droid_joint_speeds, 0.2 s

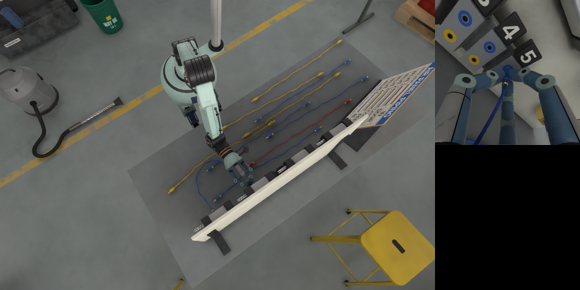R joints 15 40 113 -18 -68 75, 650 -108 959, 99 4 -10, 7 -92 39, 8, tips 0 -14 146, 10 5 146, -9 6 146. Torso joints 243. Base. Camera 844 -285 2083, -35 13 -93, 54 84 -8

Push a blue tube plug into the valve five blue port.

[-0.02, 0.04, -0.11, 0.02, 0.07, 0.01, 0.86, 0.000, 0.059, -0.048, -0.071, -0.043, -0.071, 0.066, -0.043, -0.076, 0.000, 0.000, 0.000, 0.00]
